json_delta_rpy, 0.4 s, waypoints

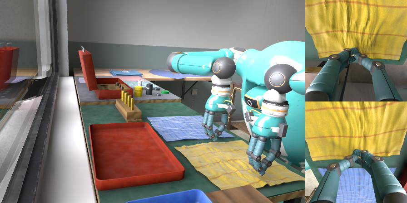R 391 71 46, 1 0 -100, 100 -1 1, 0, tips 0 -4 146, 12 2 147, -12 3 146. L 391 285 47, 2 0 -100, -100 1 -2, 0, tips 0 3 146, 12 -3 148, -12 -8 147. Base. Camera 865 696 349, -35 -90 -25, -94 34 6

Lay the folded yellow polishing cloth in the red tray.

{"right": {"position": {"x": -0.1, "y": -0.3, "z": 16.1}, "rotation": {"roll": -0.1, "pitch": 0.1, "yaw": 0.0}, "thumb": {"thumb_x": 0.0, "thumb_y": 1.7, "thumb_z": -0.9}, "index": {"index_x": 0.0, "index_y": 0.8, "index_z": -1.1}, "middle": {"middle_x": 0.0, "middle_y": -0.8, "middle_z": -0.7}}, "left": {"position": {"x": -0.9, "y": 0.2, "z": 17.3}, "rotation": {"roll": 0.0, "pitch": 0.1, "yaw": 0.0}, "thumb": {"thumb_x": 0.0, "thumb_y": 0.5, "thumb_z": -1.4}, "index": {"index_x": 0.0, "index_y": 0.5, "index_z": -1.7}, "middle": {"middle_x": 0.0, "middle_y": 0.7, "middle_z": -0.5}}}
